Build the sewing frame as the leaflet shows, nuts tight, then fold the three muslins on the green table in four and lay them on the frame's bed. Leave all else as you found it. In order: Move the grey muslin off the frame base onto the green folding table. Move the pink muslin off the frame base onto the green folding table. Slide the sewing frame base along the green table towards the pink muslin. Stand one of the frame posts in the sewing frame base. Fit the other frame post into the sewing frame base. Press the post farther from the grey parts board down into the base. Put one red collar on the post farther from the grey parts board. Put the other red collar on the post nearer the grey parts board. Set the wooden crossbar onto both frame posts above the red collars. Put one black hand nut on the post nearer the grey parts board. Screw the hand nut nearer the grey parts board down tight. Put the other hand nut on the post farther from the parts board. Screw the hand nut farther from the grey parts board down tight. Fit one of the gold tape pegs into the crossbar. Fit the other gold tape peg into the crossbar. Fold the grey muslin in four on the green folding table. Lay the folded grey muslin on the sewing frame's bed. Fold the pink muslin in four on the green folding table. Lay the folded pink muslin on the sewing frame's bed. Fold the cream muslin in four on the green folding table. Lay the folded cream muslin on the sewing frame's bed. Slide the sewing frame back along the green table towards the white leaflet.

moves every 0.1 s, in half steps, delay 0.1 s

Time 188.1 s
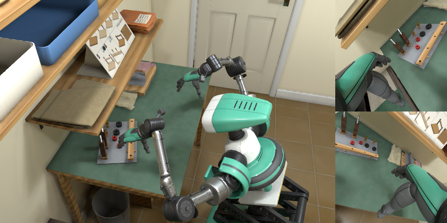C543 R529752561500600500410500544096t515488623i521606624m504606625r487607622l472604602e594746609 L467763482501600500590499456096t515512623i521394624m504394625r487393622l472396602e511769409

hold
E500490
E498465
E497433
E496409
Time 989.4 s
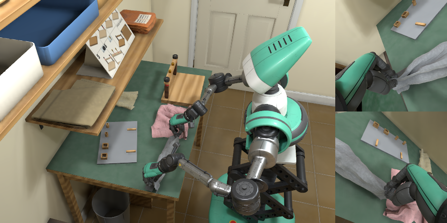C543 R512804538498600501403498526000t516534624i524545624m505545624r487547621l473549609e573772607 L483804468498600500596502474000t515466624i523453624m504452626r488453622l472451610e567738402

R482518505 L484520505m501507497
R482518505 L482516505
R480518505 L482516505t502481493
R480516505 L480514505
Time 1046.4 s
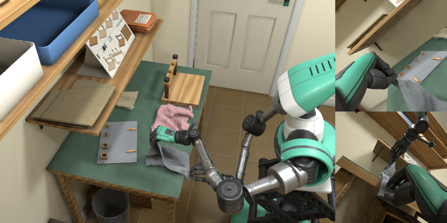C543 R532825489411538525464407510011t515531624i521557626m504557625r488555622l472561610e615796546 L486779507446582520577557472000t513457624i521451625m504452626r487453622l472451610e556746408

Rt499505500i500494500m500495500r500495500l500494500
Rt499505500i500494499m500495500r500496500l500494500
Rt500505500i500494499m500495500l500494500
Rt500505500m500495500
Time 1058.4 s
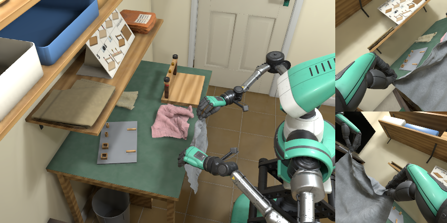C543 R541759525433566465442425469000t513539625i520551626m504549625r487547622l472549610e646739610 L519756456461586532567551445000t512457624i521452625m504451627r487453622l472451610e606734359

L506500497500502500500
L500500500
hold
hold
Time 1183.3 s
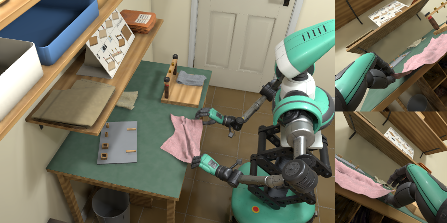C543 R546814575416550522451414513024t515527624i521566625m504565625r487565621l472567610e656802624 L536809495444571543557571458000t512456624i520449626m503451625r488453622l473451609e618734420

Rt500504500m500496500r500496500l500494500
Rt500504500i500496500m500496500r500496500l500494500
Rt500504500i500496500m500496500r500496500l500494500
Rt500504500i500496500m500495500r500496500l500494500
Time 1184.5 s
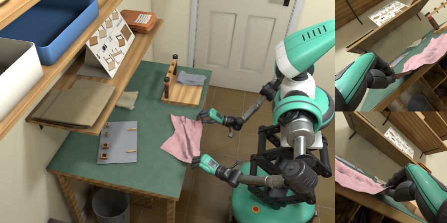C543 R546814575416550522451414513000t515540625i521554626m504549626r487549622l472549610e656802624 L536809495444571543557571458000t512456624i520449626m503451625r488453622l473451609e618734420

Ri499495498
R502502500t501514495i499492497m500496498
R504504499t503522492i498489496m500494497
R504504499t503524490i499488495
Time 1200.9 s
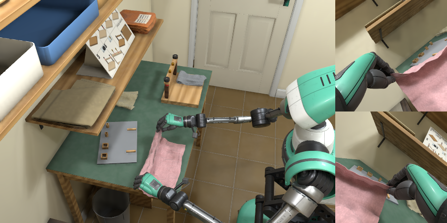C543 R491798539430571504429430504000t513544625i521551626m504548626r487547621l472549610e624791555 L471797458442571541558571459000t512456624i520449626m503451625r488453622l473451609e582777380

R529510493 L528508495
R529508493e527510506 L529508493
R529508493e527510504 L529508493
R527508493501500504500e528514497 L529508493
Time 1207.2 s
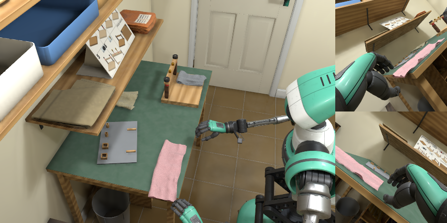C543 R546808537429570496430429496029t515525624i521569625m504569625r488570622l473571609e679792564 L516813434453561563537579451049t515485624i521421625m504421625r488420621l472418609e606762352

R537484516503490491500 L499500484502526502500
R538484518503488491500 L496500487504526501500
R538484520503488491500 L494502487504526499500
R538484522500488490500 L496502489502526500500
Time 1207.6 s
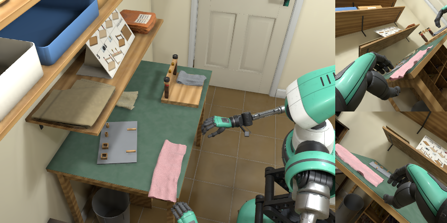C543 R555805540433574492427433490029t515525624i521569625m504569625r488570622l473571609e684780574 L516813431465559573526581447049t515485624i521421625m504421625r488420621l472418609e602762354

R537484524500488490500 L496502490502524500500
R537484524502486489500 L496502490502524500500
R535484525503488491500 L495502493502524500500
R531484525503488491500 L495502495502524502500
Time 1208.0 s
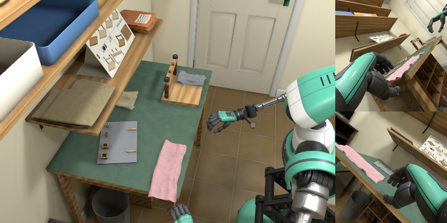C543 R563802545440579487423438483029t515525624i521569625m504569625r488570622l473571609e688763584 L516814429478558579516582445049t515485624i521421625m504421625r488420621l472418609e596765358

R524488522501492494500 L497502496502520502500
R516492513501494494500 L498502498502514500500
R509496507
hold
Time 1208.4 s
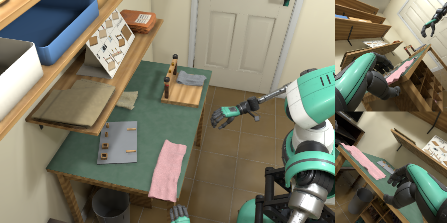C543 R568799548445582484422442477029t515525624i521569625m504569625r488570622l473571609e690750587 L516814428489556582507583445049t515485624i521421625m504421625r488420621l472418609e591769364

R500498502
hold
hold
hold
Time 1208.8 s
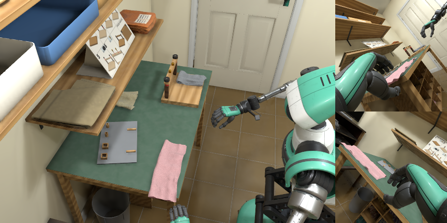C543 R568799549445582484421443477029t515525624i521569625m504569625r488570622l473571609e690748587 L516814428490556582507583445049t515485624i521421625m504421625r488420621l472418609e591769364

B505500500
B513500500
L498500500 B523500500
B531499500
B536499500
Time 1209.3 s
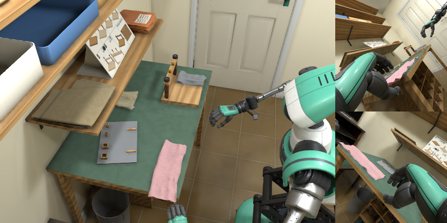C543 R565799550445582484422443477029t515525624i521569625m504569625r488570622l473571609e686749589 L512814429490556582507583445049t515485624i521421625m504421625r488420621l472418609e586769365

R498500500500498500500 B539499500
B538500500
B535499500
R500500500 B529499500
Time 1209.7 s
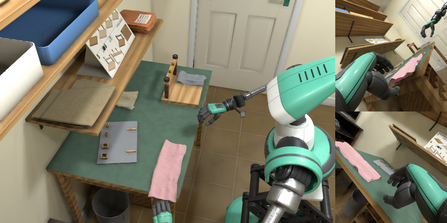C543 R549799554445582483422443476029t515525624i521569625m504569625r488570622l473571609e671748593 L496814434490556582507583444049t515485624i521421625m504421625r488420621l472418609e571769370

B522500500
B513500499
hold
hold
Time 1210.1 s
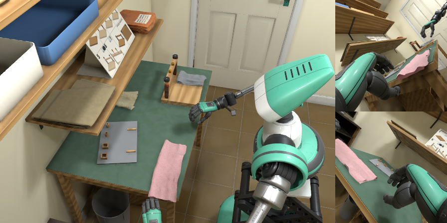C543 R539799557445582483422443476029t515525624i521569625m504569625r488570622l473571609e661748596 L486815437490556582507583444049t515485624i521421625m504421625r488420621l472418609e562769372

hold
hold
hold
hold
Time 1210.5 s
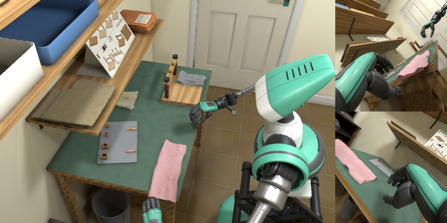C543 R540799557445582483422443476029t515525624i521569625m504569625r488570622l473571609e662748596 L487814437490556582507583445049t515485624i521421625m504421625r488420621l472418609e562769373

hold
hold
L503502504500504500500
L505506507502508500500
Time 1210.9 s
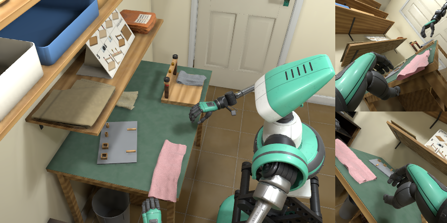C543 R540799557445582483422443476029t515525624i521569625m504569625r488570622l473571609e661748596 L487814437490556582507583445049t515485624i521421625m504421625r488420621l472418609e562769373

L510510512502512500500
L513512514504516499500
L513514518504518499500
L514514522504520499500
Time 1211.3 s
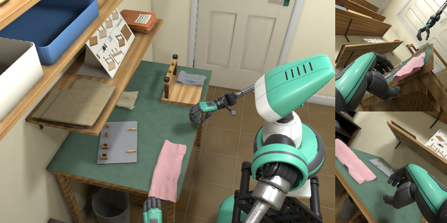C543 R540799557445582483422443476029t515525624i521569625m504569625r488570622l473571609e661748596 L489816439497555584503584445049t515485624i521421625m504421625r488420621l472418609e559771376

L514512524504520499500
L512510524504520501500
L510506525504520501500
L508504525504520499500
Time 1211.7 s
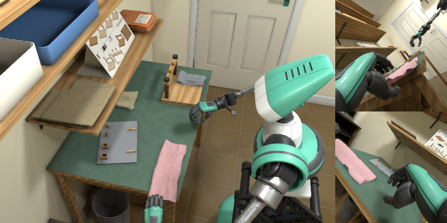C543 R540799557445582483422443476029t515525624i521569625m504569625r488570622l473571609e661748596 L492818444509552585495586449049t515485624i521421625m504421625r488420621l472418609e554774384

L507502529
L508502533
L510500535500502500500
L512498534
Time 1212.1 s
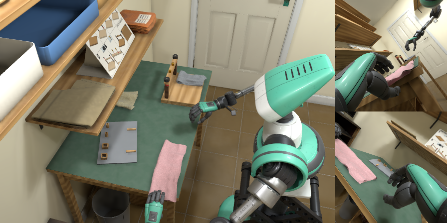C543 R540799557445582483422443476029t515525624i521569625m504569625r488570622l473571609e661748596 L494819450517550585491587451049t515485624i521421625m504421625r488420621l472418609e551776390

L510498535
L509498531
L506496523
L504494513
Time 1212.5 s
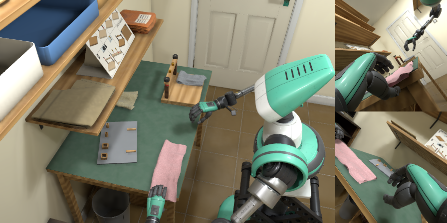C543 R540799557445582483422443476029t515525624i521569625m504569625r488570622l473571609e661748596 L496819457517550585490587451049t515485624i521421625m504421625r488420621l472418609e552777389

L501484506
L501472504
L503470506
L503474508
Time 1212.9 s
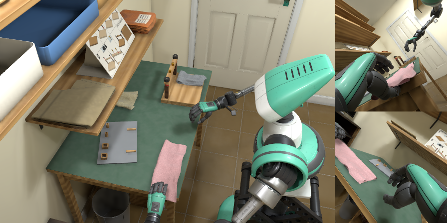C543 R540799557445582483422443476029t515525624i521569625m504569625r488570622l473571609e661748596 L497816459517550585490587451049t515485624i521421625m504421625r488420621l472418609e553776387

L504482510
L501488508
hold
hold
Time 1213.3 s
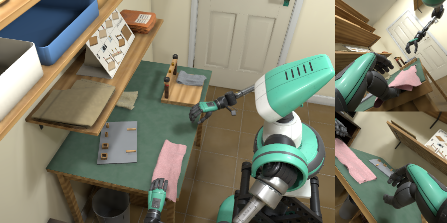C543 R540799557445582483422443476029t515525624i521569625m504569625r488570622l473571609e661748596 L497812461517550585490586451050t515487624i521421625m504421625r488420621l472418609e554774385

hold
Lt500494500i500505500m500505500r500505500l500506500
hold
Li500505500l500506500
Lt500496500i500505500m500504500r500504500l500506500
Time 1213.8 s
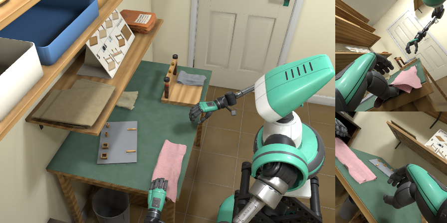C543 R540799557445582483422443476029t515525624i521569625m504569625r488570622l473571609e661748596 L497812461517550585490587451042t515482624i521424625m504425625r488424621l472423609e554775385

Lt500497500i500505500m500504500r500504500l500506500
Lt500497500i500505500m500504500r500504500l500505500
Lt500496500i500505500m500504500r500504500l500505500
Li500505500m500504500r500504500l500505500
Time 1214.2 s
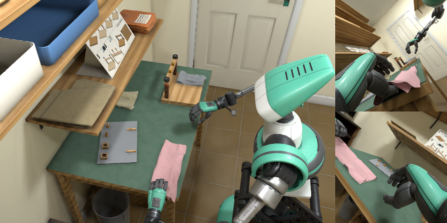C543 R540799557445582483422443476029t515525624i521569625m504569625r488570622l473571609e661748596 L497812461517550585490587451033t515478624i521430625m504429625r488429621l472429609e554775385

Lt500496500i500505500m500504500r500504500l500505500
Lt500496500i500505500m500504500r500504500l500505500
Lt500496500i500505500m500504500r500504500l500505500
Lt500496500i500506500m500504500r500504500l500505500
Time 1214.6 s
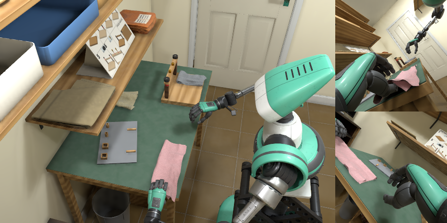C543 R540799557445582483422443476029t515525624i521569625m504569625r488570622l473571609e661748596 L497812461517550585490587451024t515474624i521436626m504434625r488433621l472435609e554775385

Lt500496500i500506500m500504500r500504500l501505500
Lt500496500i500506500m500504500r500504500l501505500
Lt499496500i500506500m500504500r500504500l500505500
Lt499495500i500506500m500504500r500504500l500505500
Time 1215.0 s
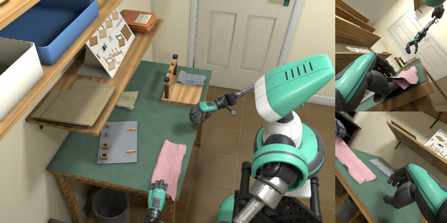C543 R540799557445582483422443476029t515525624i521569625m504569625r488570622l473571609e661748596 L497812461517550585490587451013t516469624i521443626m504439625r488438621l473442609e554775385

Lt500495500i500506499m500505500r500504500l500505500
Lt500495500i500507499m500505500r500504500l500505500
Lt500495500m500505500r500504500l500505500
Lt500495500m500505500r500504500
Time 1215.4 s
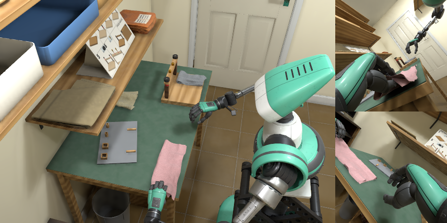C543 R540799557445582483422443476029t515525624i521569625m504569625r488570622l473571609e661748596 L497812461517550585490587451002t515464624i521450625m504445625r488443621l472448609e554775385

Lt500493500m500505500r500504500
Lt500492499m500505500r500504500
Lt500494498i500502499m500501499r500506500
Lt501486496i499507498m501504498
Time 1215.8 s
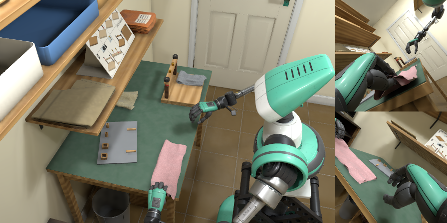C543 R540799557445582483422443476029t515525624i521569625m504569625r488570622l473571609e661748596 L497812461517550585490587451000t515463626i521449626m503449626r488448621l472451609e554775385

Lt502479493i498512496m501506497
Lt503475490i498514494m501507497
hold
hold
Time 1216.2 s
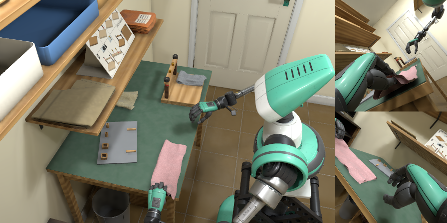C543 R540799557445582483422443476029t515525624i521569625m504569625r488570622l473571609e661748596 L497812461517550585490587451000t514463626i521450626m504449626r488453621l472451609e554775385

Lt503474490
L500500498
L500502498
L500502498
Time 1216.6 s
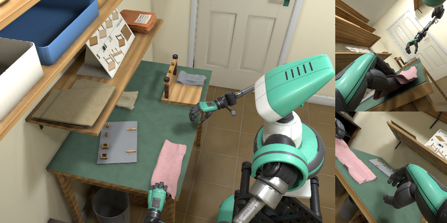C543 R540799557445582483422443476029t515525624i521569625m504569625r488570622l473571609e661748596 L497812461517550585490587451000t515462625i521449626m504449626r488453621l472451609e554775385

L500504498
L499504496
hold
L499502496
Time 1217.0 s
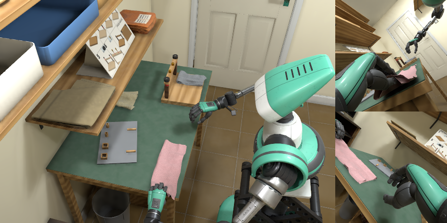C543 R540799557445582483422443476029t515525624i521569625m504569625r488570622l473571609e661748596 L497813461517550585490587451000t515462625i521449626m504449626r488453621l472451609e554775385

hold
L502504498
L502504498
L499504496
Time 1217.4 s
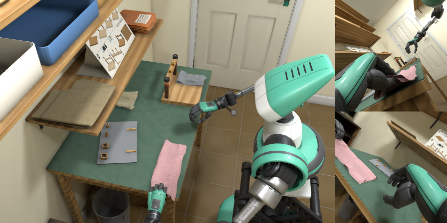C543 R540799557445582483422443476029t515525624i521569625m504569625r488570622l473571609e661748596 L497813460517550585490587451000t515462625i521449626m504449626r488453621l472451609e554775385

L499502496
L499502496
hold
L500502498
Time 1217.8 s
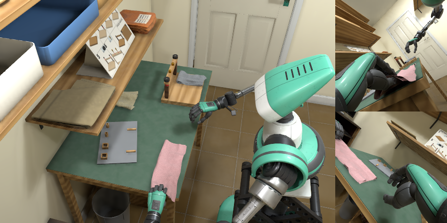C543 R540799557445582483422443476029t515525624i521569625m504569625r488570622l473571609e661748596 L497814459517550585490587451000t515462625i521449626m504449626r488453621l472451609e554775386

L500504498
L500504498
L500502498
L499502496
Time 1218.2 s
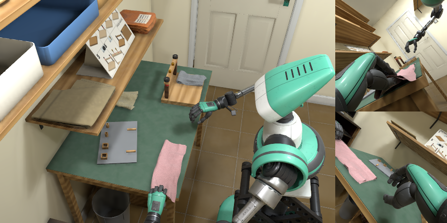C543 R540799557445582483422443476029t515525624i521569625m504569625r488570622l473571609e661748596 L497815459517550585490587451000t515462625i521449626m504449626r488453621l472451609e553775386

hold
hold
hold
L500496502500498500500
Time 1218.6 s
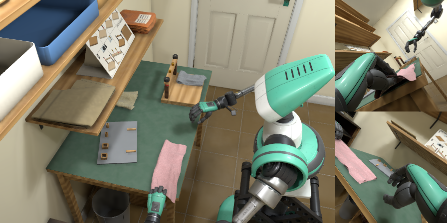C543 R540799557445582483422443476029t515525624i521569625m504569625r488570622l473571609e661748596 L497815458517550585490587451000t515462625i521449626m504449626r488453621l472451609e553775386

L501490506
L503482508502498500500
L504478510
L504474513502498500500
